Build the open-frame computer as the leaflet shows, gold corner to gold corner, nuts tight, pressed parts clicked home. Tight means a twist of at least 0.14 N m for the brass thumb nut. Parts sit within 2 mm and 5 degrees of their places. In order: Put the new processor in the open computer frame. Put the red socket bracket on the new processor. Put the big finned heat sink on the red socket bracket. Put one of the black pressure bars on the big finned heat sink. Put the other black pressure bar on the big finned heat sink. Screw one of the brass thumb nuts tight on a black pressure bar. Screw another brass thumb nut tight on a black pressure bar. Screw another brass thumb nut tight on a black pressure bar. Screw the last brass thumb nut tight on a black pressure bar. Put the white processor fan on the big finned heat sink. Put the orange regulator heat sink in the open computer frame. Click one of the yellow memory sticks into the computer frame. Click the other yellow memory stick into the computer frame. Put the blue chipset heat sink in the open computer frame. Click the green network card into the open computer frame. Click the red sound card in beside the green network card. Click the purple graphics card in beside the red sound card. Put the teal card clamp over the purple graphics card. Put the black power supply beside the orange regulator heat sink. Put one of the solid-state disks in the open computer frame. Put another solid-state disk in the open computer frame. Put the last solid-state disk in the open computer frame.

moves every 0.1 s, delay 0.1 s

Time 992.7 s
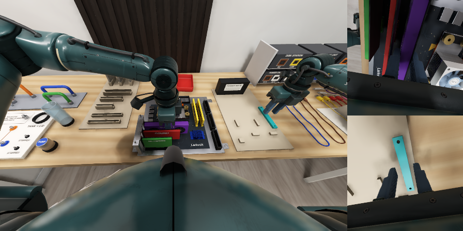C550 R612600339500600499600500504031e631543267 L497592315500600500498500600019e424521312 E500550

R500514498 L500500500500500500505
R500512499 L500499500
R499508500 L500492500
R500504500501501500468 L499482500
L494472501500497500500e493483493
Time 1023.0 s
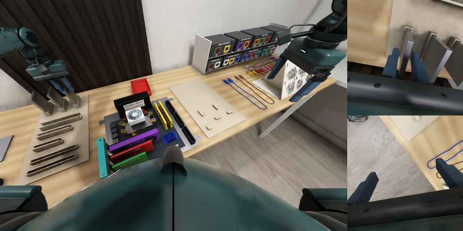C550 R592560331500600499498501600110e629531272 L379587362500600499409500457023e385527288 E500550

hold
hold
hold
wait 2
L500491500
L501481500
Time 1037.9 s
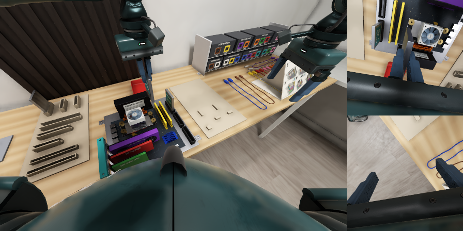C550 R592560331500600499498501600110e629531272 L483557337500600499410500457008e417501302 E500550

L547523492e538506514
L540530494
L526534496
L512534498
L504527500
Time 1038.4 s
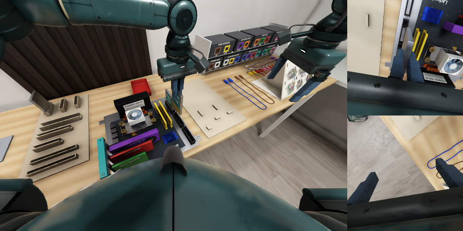C550 R592560331500600500498500600110e629531272 L506571333500600499410500457008e436505309 E500550

L500518500
L500509500
L500502500
hold
hold
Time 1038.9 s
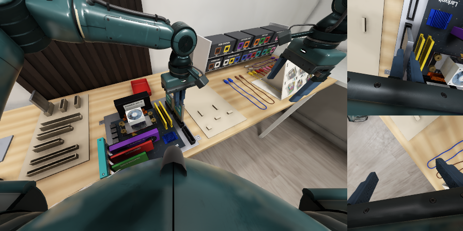C550 R592560331500600499498501600110e629531272 L507580332501600499410500457008e437509311 E500550

L500502500
L500504499501500501500
L500507499
L500509500e502501500
L500509500e501501500
L500508500
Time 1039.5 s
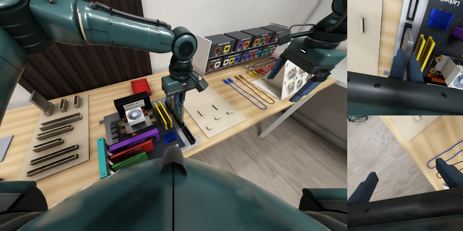C550 R592560331500600499498501600110e629531272 L507582332500600500410500457008e438510311 E500550

L499508500
L499508500
L500506500
L500505500
L500504500
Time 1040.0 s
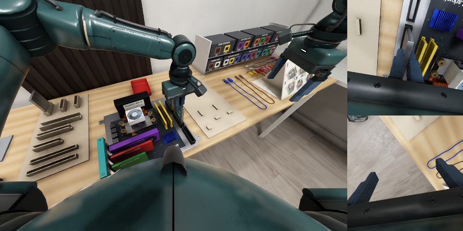C550 R592560331500600500498500600110e629531272 L507587332500600500410500457008e438511312 E500550

hold
hold
L499506500
L499510500
L499514500
L499517500
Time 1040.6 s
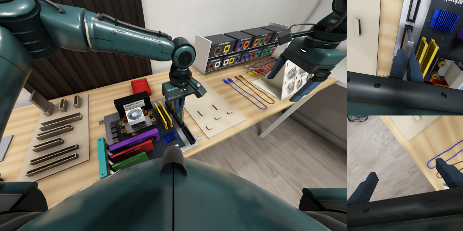C550 R592560332500600500498500600110e629531272 L507587332500600500410500457008e438512312 E500550

L499518500
L499517500
L499512500
L499506500
L499502500
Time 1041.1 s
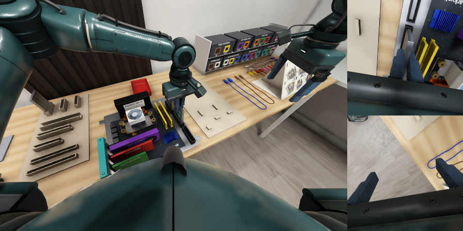C550 R592560332500600500498500600110e629531272 L508587333500600500410500457008e438513312 E500550

L499499500
L499498500
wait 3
L500499500500500500510
L500499500500500500506
hold
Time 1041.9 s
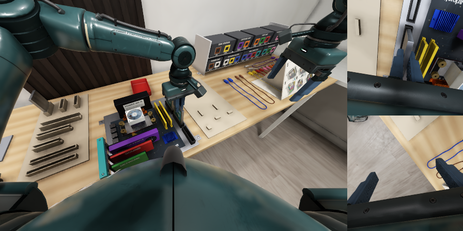C550 R592560332500600500498500600110e629531272 L507587332500600500410500457012e438512312 E500550

hold
L500499500
L500491500e501493498
L500481500e499488496
L497470500e495486494
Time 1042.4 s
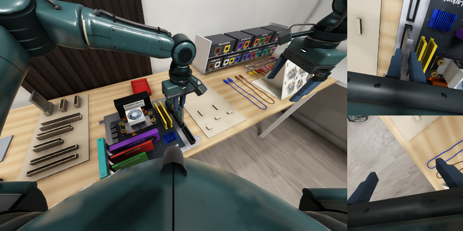C550 R592560331500600499498501600110e629531272 L507585332500600500410500457014e438511312 E500550

L490466501e489485492
L472477503e474489491
L455491505e460497490
L447499506e455502488
L446501506500500500509e455504486
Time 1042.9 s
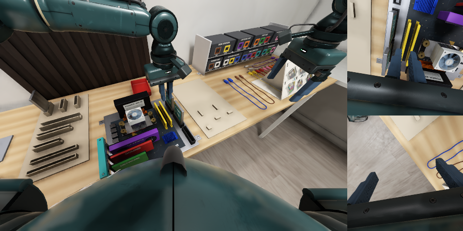C550 R592560331500600499498501600110e629531272 L493573334500600500410500457014e427505307 E500550

L446502505e458505484
L446502506e460506481
L446502506e463507480
L447501505
L447501505
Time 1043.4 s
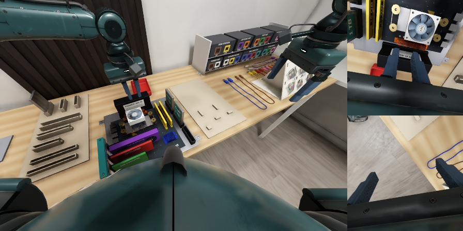C550 R592560331500600500498500600110e629531272 L463574337501600500410501457023e403509297 E500550

L447502506499500501500
L446502506
L446502505e476509476
L447501505e480507477
L447501506e482509479
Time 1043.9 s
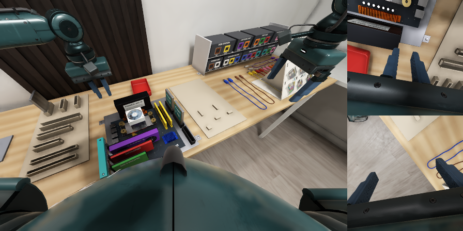C550 R592560331500600499498501600110e629531272 L433575340500600499410500457023e386515285 E500550

L447502506e484511481
L447502506e487509483
L447501505e490508486
L447501505e492507488
L447501505e494506491
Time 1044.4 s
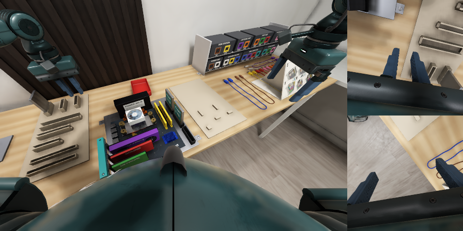C550 R592560331500600499498501600110e629531272 L404575344500600499410500457023e378520275 E500550

L447501506e496505494
L447502506500501500500e498504498
L447502506e500504501
L447501506e503502506
L449501505e505501510
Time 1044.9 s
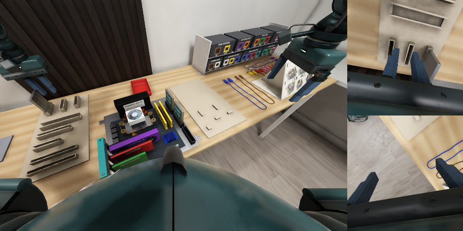C550 R592560332500600500498500600110e629531272 L374576347501600499409501458023e376523272 E500550

L456501505
L464501504
L474500504
L483500503
L492500502
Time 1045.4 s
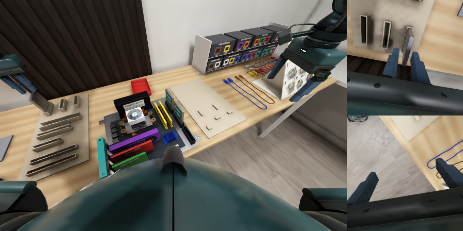C550 R592560331500600500498500600110e629531272 L353577349501600499409500458023e380524279 E500550

hold
L500500501
hold
L500501500
L500505500
L500510500500501500500
L500515500
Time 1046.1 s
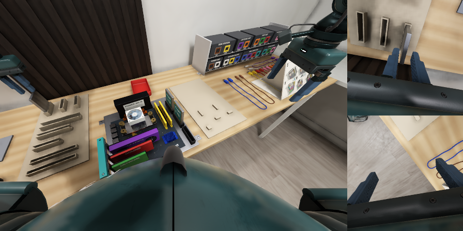C550 R592560331500600500498501600110e629531272 L352578350500600499409500458023e380524281 E500550

L500518500
L500517500
L500514500
L500508500
L500503500
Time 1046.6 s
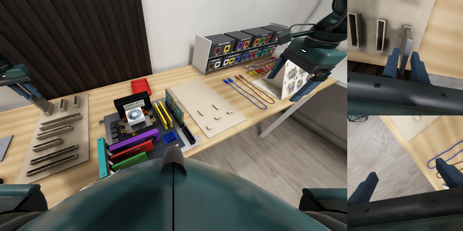C550 R592560331500600499498501600110e629531272 L352586350500600499409500459023e380528281 E500550

hold
L500500500500500500477
hold
hold
hold
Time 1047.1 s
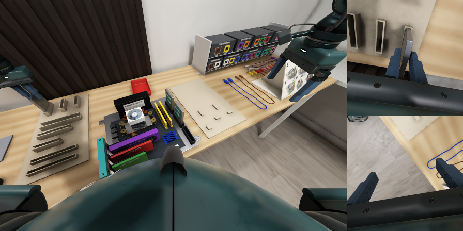C550 R592560331500600499498501600110e629531272 L352587350500600499409500459013e380528281 E500550

hold
hold
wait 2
L500491500
L501480500
L506469499e501485495
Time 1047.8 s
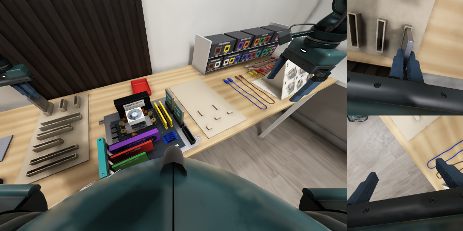C550 R592560331500600499498501600110e629531272 L352584350500600499409500458008e380528280 E500550

L512463497e499482492
L526465494e495484484
L540473491
L549481489
L552487489
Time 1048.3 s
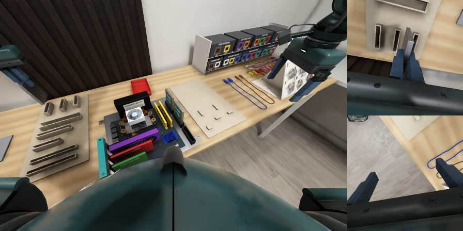C550 R592560331500600499498501600110e629531272 L366567347500600499409500459008e378520274 E500550

L553490488
L554491488500499499500
L553492489e500495497
L554492489e503491501
L554491489e505490505
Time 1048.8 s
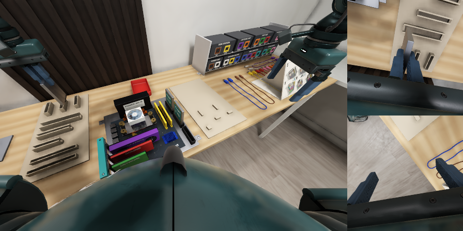C550 R592560332500600499498501600110e629531272 L395562340500600500409500458008e375519269 E500550

L554491488e507490509
L554491488e509488511
L554492489e511487513
L554492489e514485515
L553492489500499500500
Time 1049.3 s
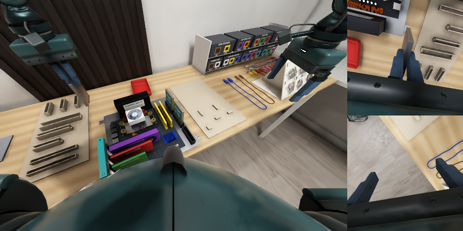C550 R592560331500600499498501600110e629531272 L425557333500600500409500458008e379513273 E500550

L553494489
L554497489
L554498488e525482520
L554499488e528481520
L554500489e531484521
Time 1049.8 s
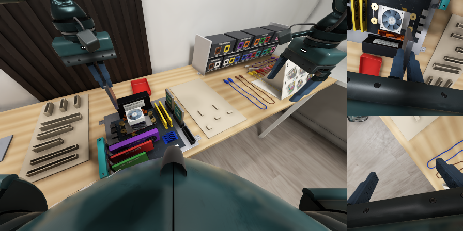C550 R592560332500600500498501600110e629531272 L454555326499600500410499457008e391503284 E500550

L554500489e534486521
L554500489e537486519
L553500489e540487518
L553502489500499499500e542489517
L553505488e544492515
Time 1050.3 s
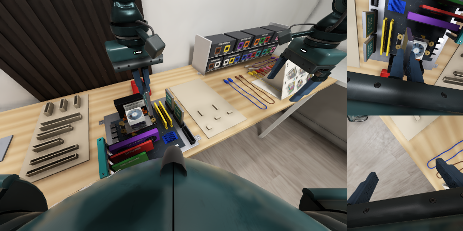C550 R592560331500600499498501600110e629531272 L484555320499600499410499457008e411495295 E500550

L552511489e546496514
L550517489e546500514
L545526490e543505513
L537533492
L525536496
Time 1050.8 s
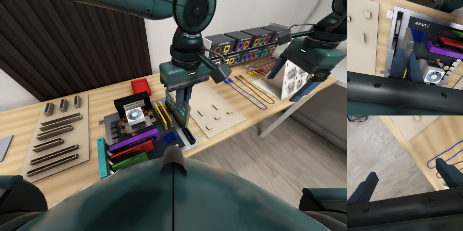C550 R592560332500600500498500600110e629531272 L511565314500600499410499456008e437493303 E500550

L514534498
L506527500
L502518500
L500509500
hold
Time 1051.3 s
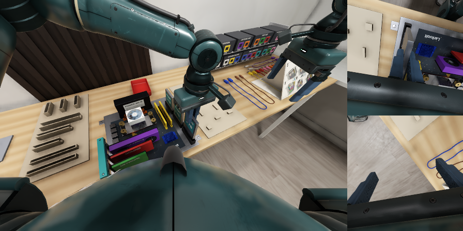C550 R592560331500600499498501600110e629531272 L517579312500600499410500456008e446500307 E500550

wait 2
L500501500
L500504500501500500500
L500507499
L500508499
L500509500
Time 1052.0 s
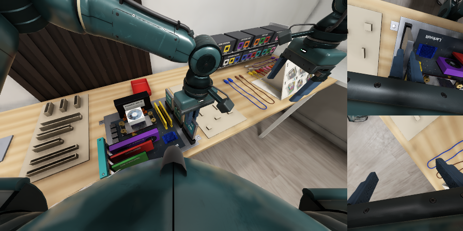C550 R592560331500600499498501600110e629531272 L517581312500600500410500456008e446501307 E500550

L500510500e503502501
L500509500e503501500
L499507500
L499506501
L500505501
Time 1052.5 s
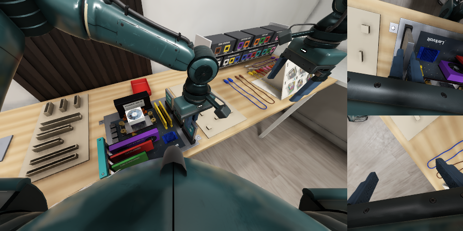C550 R592560331500600499498501600110e629531272 L517586312501600500410501456009e447502308 E500550

L500504500
hold
hold
hold
L499505500
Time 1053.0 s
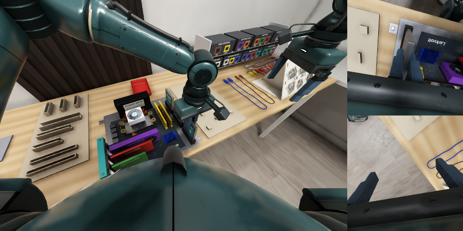C550 R592560331500600499498501600110e629531272 L517587312500600500410500456009e448503308 E500550

L499510500
L499512500
L499513500
L499514500
L499513500
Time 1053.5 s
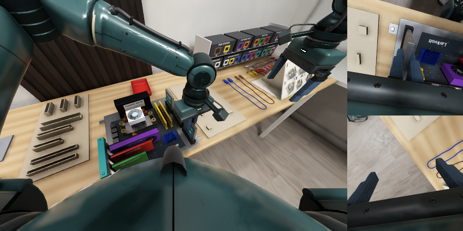C550 R592560332500600500498500600110e629531272 L517589313501600500410500456009e448505310 E500550

L499508500
L499502499
L499497499
L499494499
hold
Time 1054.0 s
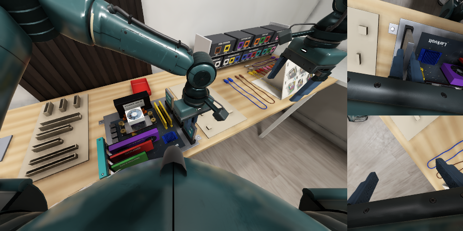C550 R592560331500600499498501600110e629531271 L517589312500600499410500456009e447504309 E500550

L500493499
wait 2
L500496500
L500499500500500500500
hold
L500500500500500500510
L500500500500500500506
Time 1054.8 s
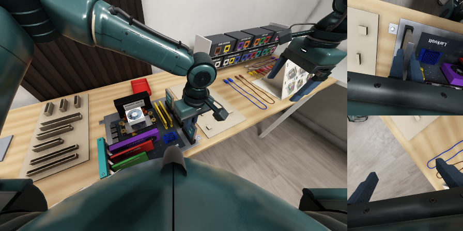C550 R592560331500600500498500600110e629531272 L517589313500600499410500456009e448505309 E500550

hold
hold
L500499500
L500491500e499492497
L499480500
L496470500
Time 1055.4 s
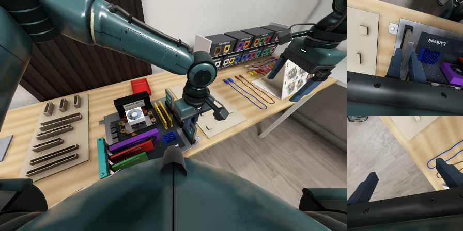C550 R592560331500600499498501600110e629531272 L517587312500600499410500456015e448503309 E500550

L491463501
L478462502
L464465503
L456470504e456488484
L454475505500500500540e456491482
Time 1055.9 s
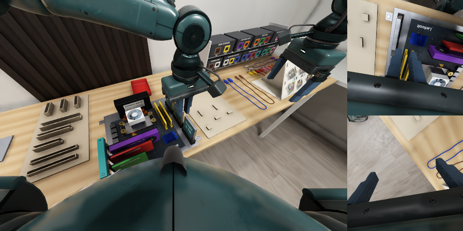C550 R592560331500600499498501600110e629531272 L507569314501600500410500456015e435496304 E500550

L459481505500500501540
L465485504499500501540
L475489503499500501540
L483493502500500501540
L492497501500500500540
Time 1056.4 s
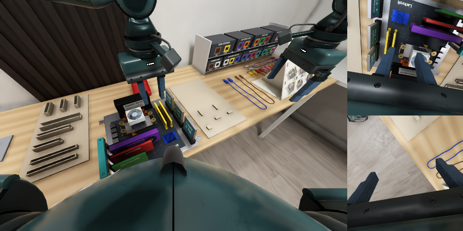C550 R592560331500600500498500600110e629531272 L487558316500600499410500456043e415494296 E500550

L497499500500500500540
L500500500500500500540
L500500500500500500540
hold
hold
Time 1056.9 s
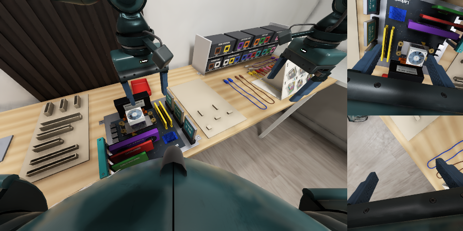C550 R592560331500600499498501600110e629531272 L484557316500600499410500456088e413494295 E500550

hold
hold
hold
hold
hold
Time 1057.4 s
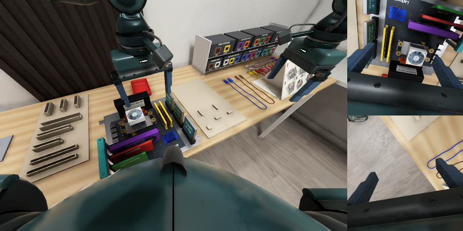C550 R592560331500600499498501600110e629531272 L484557316500600499410500456110e413494295 E500550

hold
hold
hold
hold
hold
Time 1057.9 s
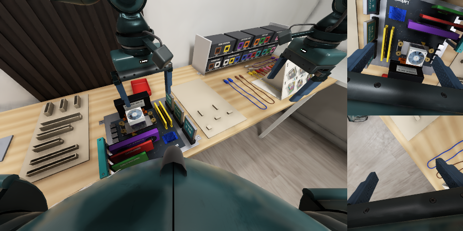C550 R592560331500600499498501600110e629531272 L484557316500600499410500456110e413494295 E500550

done
